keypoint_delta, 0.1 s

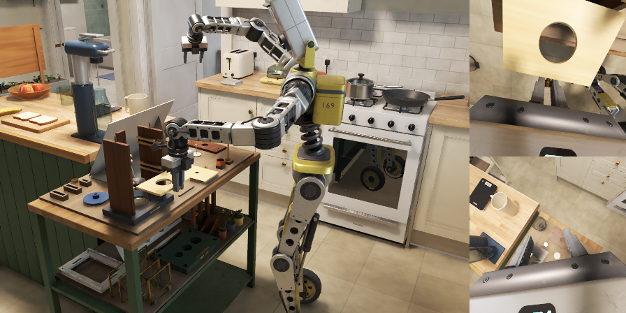R -189 354 1999, -14 82 55, 97 0 24, 60. L -182 653 1296, -3 100 2, 54 0 84, 13. Base. Camera 804, 0 38 92, 100 -1 0

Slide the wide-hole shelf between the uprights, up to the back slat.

R500500500 L498500501492500491506500512 B500500500
